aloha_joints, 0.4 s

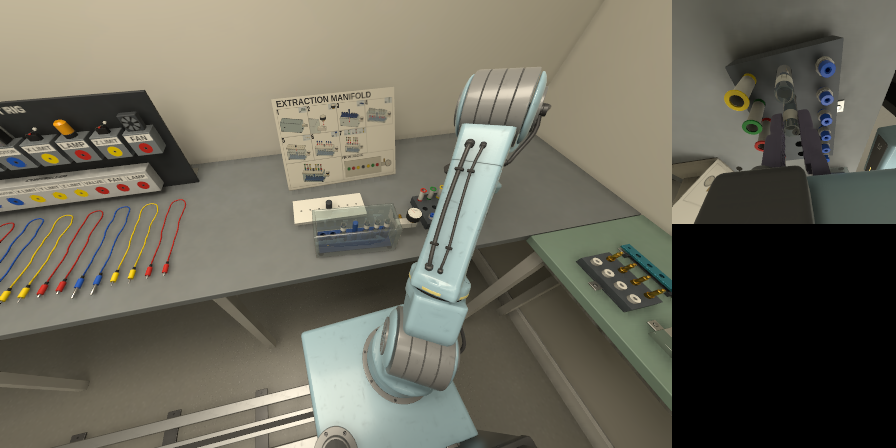R joints 31 37 -22 94 0 61 17, 436 -390 79, 0 0 -100, -100 6 0, 15. Torso joints 488. Base. Head -15 52. Camera 13 165 608, 60 -16 -79, -26 -97 0
[0.545, 0.650, -0.389, 1.636, 0.003, 1.071, 0.297, 0.20, 0.488, 0.000, 0.000, 0.000, -0.262, 0.906]

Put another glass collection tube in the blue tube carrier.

[0.488, 0.526, -0.424, 1.608, -0.109, 1.249, 0.304, 0.15, 0.488, 0.000, 0.000, 0.000, -0.262, 0.906]
